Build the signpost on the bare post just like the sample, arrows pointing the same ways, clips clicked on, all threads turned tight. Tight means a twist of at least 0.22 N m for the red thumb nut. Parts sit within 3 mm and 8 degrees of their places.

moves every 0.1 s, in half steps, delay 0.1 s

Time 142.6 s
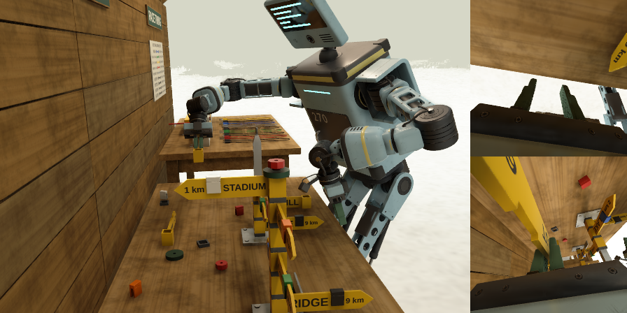C513 R462588649502581442600500504005e491536752 L575624557526596499502500600044e628550529

R569406426e488450455
R569412426e489452451
R571412422e491450439
R573418421e494450431
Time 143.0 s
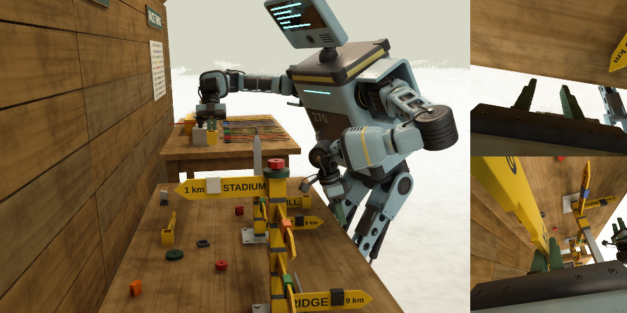C513 R477568633502581442600500504005e489525740 L575624557526596499502500600044e628550529

R575424418e498448427
R577434414e503452416
R581442410e509456409
R583460410e515460406
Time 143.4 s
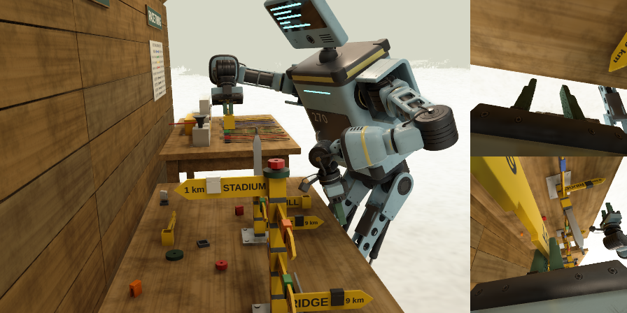C513 R494553614503581441600500504005e489515722 L574624557526596499502500600044e628550529

R579478413e520466408
R562488432e518480427
R543496454
R521496479
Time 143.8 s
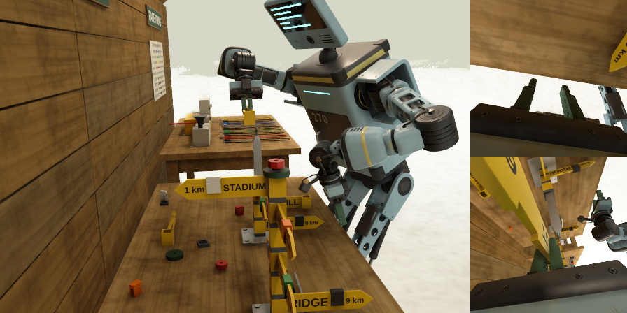C513 R507550598502581441600500504005e493510706 L575624557526596499502500600044e628550529

hold
hold
hold
R510506498504500502500
